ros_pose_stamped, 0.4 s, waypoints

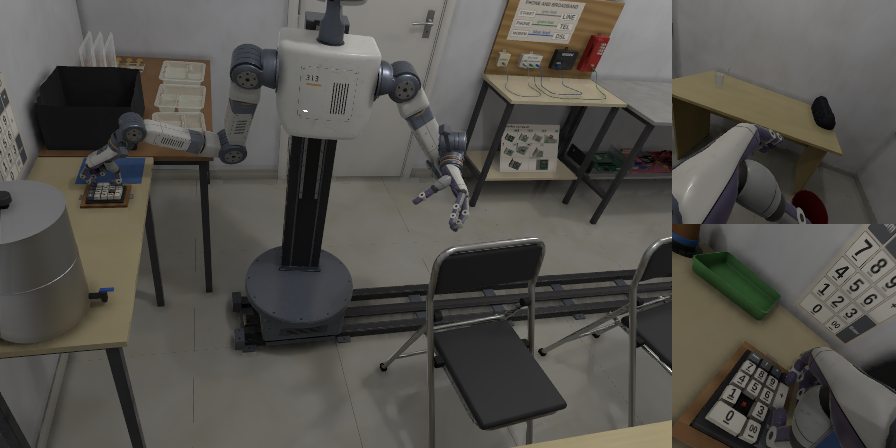R 117 -668 26, 1 -2 -100, 13 -99 2, 21, tips 17 22 106, 17 70 108, 6 45 63, -10 42 56, -22 41 51. L 494 263 275, 52 -65 -56, -81 -58 -7, 96, tips 15 12 123, 21 -106 124, 4 -106 125, -13 -107 122, -28 -104 102. Base. Camera 1414 -153 955, -77 15 -62, 8 99 13
right_pose: {position: {x: 0.1165, y: -0.6677, z: 0.0257}, orientation: {x: 0.998, y: 0.066, z: 0.006, w: 0.009}}
right_gripper: {position: 0.0207}
right_thumb: {thumb_x: 0.0167, thumb_y: 0.0218, thumb_z: 0.1061}
right_index: {index_x: 0.0171, index_y: 0.0698, index_z: 0.1075}
right_middle: {middle_x: 0.0064, middle_y: 0.0453, middle_z: 0.0626}
right_ring: {ring_x: -0.0101, ring_y: 0.0419, ring_z: 0.0562}
right_little: {little_x: -0.0219, little_y: 0.0415, little_z: 0.0507}
left_pose: {position: {x: 0.4944, y: 0.2628, z: 0.2745}, orientation: {x: 0.778, y: -0.419, z: 0.430, w: 0.184}}
left_gripper: {position: 0.0960}
left_thumb: {thumb_x: 0.0150, thumb_y: 0.0120, thumb_z: 0.1231}
left_index: {index_x: 0.0211, index_y: -0.1056, index_z: 0.1242}
left_middle: {middle_x: 0.0040, middle_y: -0.1062, middle_z: 0.1253}
left_ring: {ring_x: -0.0126, ring_y: -0.1069, ring_z: 0.1215}
left_little: {little_x: -0.0282, little_y: -0.1044, little_z: 0.1022}
base: {forward: 0.0000, left: 0.0000, turn_left: 0.000}

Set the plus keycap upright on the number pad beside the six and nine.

right_pose: {position: {x: 0.1165, y: -0.6676, z: 0.0277}, orientation: {x: 0.998, y: 0.066, z: 0.005, w: 0.008}}
right_gripper: {position: 0.0220}
right_thumb: {thumb_x: 0.0167, thumb_y: 0.0206, thumb_z: 0.1066}
right_index: {index_x: 0.0162, index_y: 0.0725, index_z: 0.1089}
right_middle: {middle_x: 0.0064, middle_y: 0.0449, middle_z: 0.0628}
right_ring: {ring_x: -0.0096, ring_y: 0.0408, ring_z: 0.0575}
right_little: {little_x: -0.0214, little_y: 0.0411, little_z: 0.0509}
left_pose: {position: {x: 0.4944, y: 0.2625, z: 0.2747}, orientation: {x: 0.778, y: -0.419, z: 0.430, w: 0.184}}
base: {forward: 0.0000, left: 0.0000, turn_left: -0.001}
